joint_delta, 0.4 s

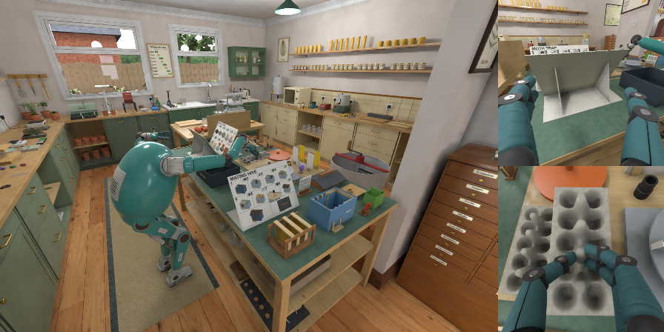R joints 103 37 -40 52 42 -75 124, 814 -180 112, 62 -4 -79, -7 -100 -1, 9, tips 0 -14 145, 12 12 147, -12 12 146. L joints 13 36 82 125 -68 83 -121, 340 466 240, 88 -47 -7, -47 -88 -6, 126, tips 0 75 145, 12 -74 147, -12 -74 147. Torso joints 365. Base. Camera -357 -1364 792, 61 67 -43, 73 -68 -1

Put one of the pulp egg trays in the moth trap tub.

R497571542672540381510491t500508497i500493497m500495498
